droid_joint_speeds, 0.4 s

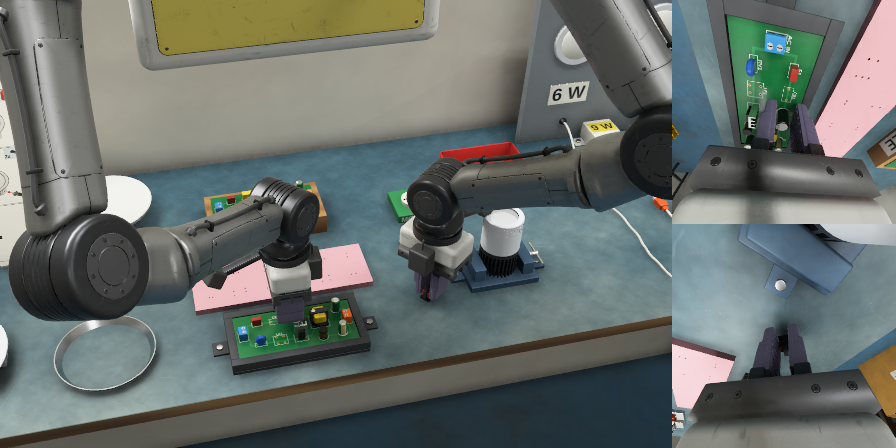R joints -44 29 -31 112 -4 -62 94, 25 -214 845, 0 0 -100, -78 -63 0, 14. L joints -41 3 -44 104 -26 -73 136, 10 6 864, -1 0 -100, 100 -1 -1, 21. Torso joints 603. Base. Camera -817 129 1703, 75 -17 -64, -23 -97 0

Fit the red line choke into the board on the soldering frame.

[0.07, 0.21, -0.20, 0.19, 0.00, -0.13, -0.33, 1.00, 0.10, 0.15, -0.23, 0.20, 0.06, -0.25, -0.41, 0.78, 0.001, 0.000, 0.000, 0.000]
